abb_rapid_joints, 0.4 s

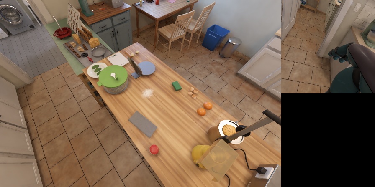R joints 81 -10 31 128 65 60 -86, 378 -101 1252, 18 28 -94, 97 9 21, 96, tips 15 -12 123, 21 106 124, 4 106 125, -13 107 122, -28 104 102. Torso joints 831. Base. Camera 331 -1249 1852, -16 -50 -85, -94 33 -2
MoveAbsJ [80.8,-10.4,30.9,128.2,65.4,60.4,-86.0], vmax, fine, tool0;
g_MoveTo 96.0;
Set_thumb [15.0,-12.0,123.1];
Set_index [21.1,105.6,124.2];
Set_middle [4.0,106.3,125.3];
Set_ring [-12.5,106.7,121.6];
Set_little [-28.1,104.4,102.2];
Set_torso [830.6];
Set_base [0.0,0.0,0.0];

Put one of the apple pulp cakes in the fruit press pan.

Set_thumb [14.9,-12.0,123.1];
Set_base [69.8,15.0,-11.9];
